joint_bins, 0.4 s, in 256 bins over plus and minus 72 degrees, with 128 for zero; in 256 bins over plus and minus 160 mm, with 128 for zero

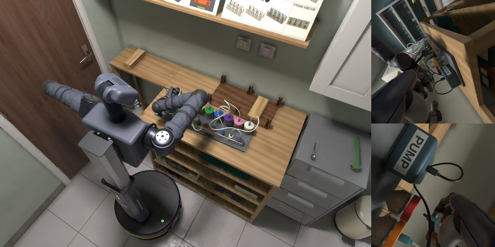R joints 90 7 -123 109 8 -106 42, 556 -56 1002, 68 -71 -17, 72 69 0, 1, tips 17 34 106, 19 57 107, 7 45 62, -10 43 56, -22 42 50. L joints 46 87 -98 135 -101 -27 69, 402 203 972, 97 -16 -18, 16 99 0, 11, tips 17 -29 106, 17 -65 108, 7 -43 74, -10 -40 66, -21 -39 60. Torso joints 725. Base. Camera -391 -619 2204, 50 29 -81, 47 -88 -3

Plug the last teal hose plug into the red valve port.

125 128 128 125 126 129 125 0 128 128 128 128 128 128 128 128 128 128 128 128 128 128 128 128 128 128 128 128 128 128 29 128 128 128 128 128 128 128 128 128 128 128 128 128 128 128 128 128 128 128
